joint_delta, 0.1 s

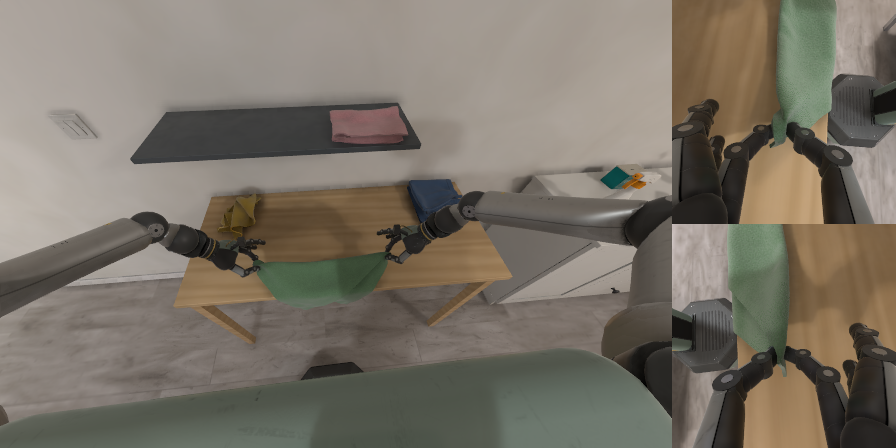R joints 78 60 -112 96 -34 16 129, 502 -229 92, 8 57 -82, 100 -6 5, 0, tips 0 -11 145, 23 78 145, 0 3 147, -23 77 145. L joints 61 59 -87 93 -48 13 120, 504 220 93, 5 -58 -82, -100 -2 -5, 0, tips 0 10 146, 23 -78 145, 0 -7 148, -23 -78 145. Torso joints 824. Base. Head -6 52. Camera 130 -8 764, 61 -6 -79, -10 -99 0

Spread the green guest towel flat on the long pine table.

R481461503438516510492500t500526485i500500500m500462472r500500500 L506462479441520501489501t500471483i500500500m500541471 T501 B500500500 E500499
